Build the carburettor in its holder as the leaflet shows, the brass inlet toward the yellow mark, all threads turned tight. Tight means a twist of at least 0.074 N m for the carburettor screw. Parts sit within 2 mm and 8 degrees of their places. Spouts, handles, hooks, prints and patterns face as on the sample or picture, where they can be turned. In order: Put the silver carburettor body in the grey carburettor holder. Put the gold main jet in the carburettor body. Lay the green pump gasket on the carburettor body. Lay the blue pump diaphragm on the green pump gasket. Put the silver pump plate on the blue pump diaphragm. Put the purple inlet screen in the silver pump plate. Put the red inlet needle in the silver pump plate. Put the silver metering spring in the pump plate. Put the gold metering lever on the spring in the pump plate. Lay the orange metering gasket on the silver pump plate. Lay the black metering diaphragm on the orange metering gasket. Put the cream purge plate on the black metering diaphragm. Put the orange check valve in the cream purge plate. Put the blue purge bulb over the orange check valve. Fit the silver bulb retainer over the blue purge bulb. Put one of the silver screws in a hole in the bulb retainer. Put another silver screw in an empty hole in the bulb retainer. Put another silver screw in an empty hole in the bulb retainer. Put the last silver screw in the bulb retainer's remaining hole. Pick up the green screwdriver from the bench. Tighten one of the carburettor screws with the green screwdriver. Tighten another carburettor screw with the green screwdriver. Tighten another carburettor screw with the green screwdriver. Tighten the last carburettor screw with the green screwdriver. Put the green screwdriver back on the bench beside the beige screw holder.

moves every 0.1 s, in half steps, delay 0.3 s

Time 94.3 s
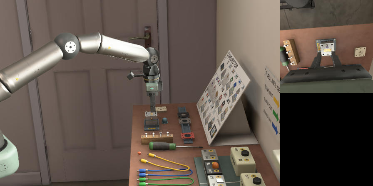C521 R506697705501600500499500600034e428613666

R571534428500500489500
R570532429500500489500
R564530434500502489500
R551522448501502492500
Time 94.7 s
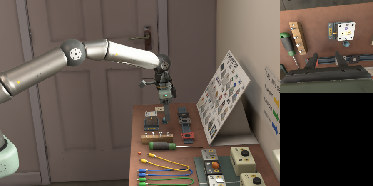C521 R521701689509600500500500600059e434619658

R536516466500500494500
R517508483
hold
hold
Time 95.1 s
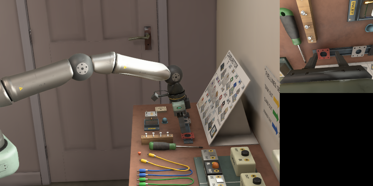C521 R535708675515599500501500600059e441631651

hold
hold
hold
hold
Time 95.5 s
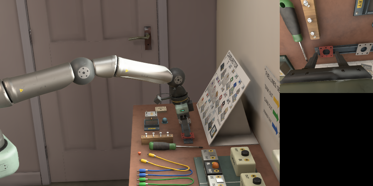C521 R537709673517599500500500600059e441633649

R502510501
R504520499
R504522499
R503516499
R502512501
R502510501
